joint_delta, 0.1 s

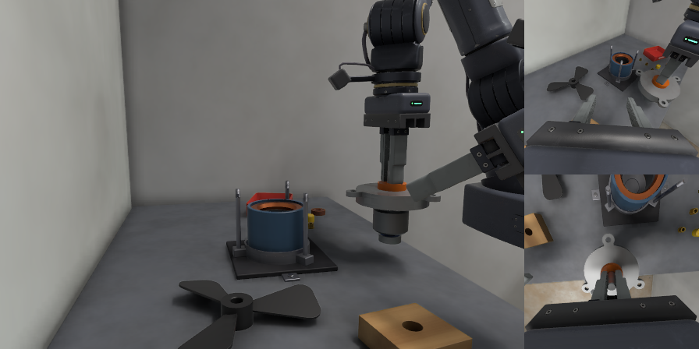R joints -8 18 2 121 -28 48 45, 363 -179 142, -1 0 -100, -24 -97 0, 13. L joints 22 43 41 123 -42 -7 -23, 443 -35 157, 35 -77 -53, -91 -41 0, 56. Torso joints 486. Base. Camera 790 266 235, -42 -90 -15, -91 42 -1

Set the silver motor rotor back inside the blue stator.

R487446517464533587477487 L500501499500500499500500 B500500500
